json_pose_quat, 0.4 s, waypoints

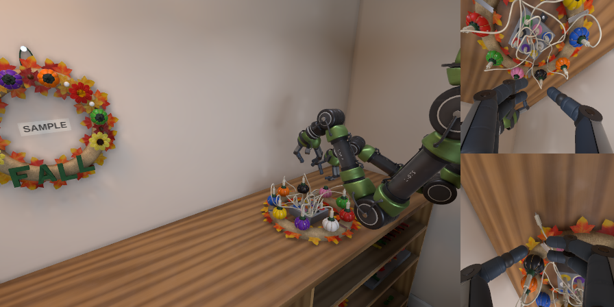R 627 -70 108, 27 10 -96, -96 8 -27, 26, tips 0 -22 130, 12 21 131, -12 21 131. L 570 147 263, 23 -31 -92, 86 51 4, 30, tips 0 24 145, 12 -23 146, -12 -23 146. Base. Camera -62 972 630, 79 -53 -31, -56 -83 -3
{"right": {"position": [0.627, -0.070, 0.108], "rotation": [0.134, -0.676, 0.723, -0.059], "gripper": 0.026, "thumb": [0.000, -0.022, 0.130], "index": [0.012, 0.021, 0.131], "middle": [-0.012, 0.021, 0.131]}, "left": {"position": [0.570, 0.147, 0.263], "rotation": [0.180, 0.490, 0.849, -0.078], "gripper": 0.030, "thumb": [0.000, 0.024, 0.145], "index": [0.012, -0.023, 0.146], "middle": [-0.012, -0.023, 0.146]}, "base": [0.000, 0.000, 0.000]}

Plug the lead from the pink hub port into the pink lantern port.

{"right": {"position": [0.649, -0.085, 0.054], "rotation": [0.015, -0.717, 0.696, -0.012], "middle": [-0.012, 0.021, 0.130]}, "left": {"position": [0.569, 0.164, 0.232], "rotation": [0.159, 0.489, 0.857, 0.038], "gripper": 0.031, "index": [0.012, -0.022, 0.146]}}
